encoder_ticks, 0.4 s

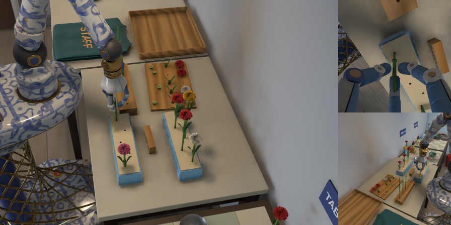R joints 5 12 -43 139 16 32 15, 269 -205 146, 1 0 -100, 26 -97 1, 14, tips 0 -15 146, 13 7 147, -13 8 147. Torso joints 566. Base. Camera -184 -1195 1225, 40 57 -72, 84 -54 4
2102,2186,1564,3630,2226,2417,2222,14,0,-15,146,13,7,147,-13,8,147,566,0,0,2048

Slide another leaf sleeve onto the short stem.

2093,2175,1555,3628,2210,2427,2236,14,0,-15,146,13,7,147,-13,8,147,566,0,0,2048
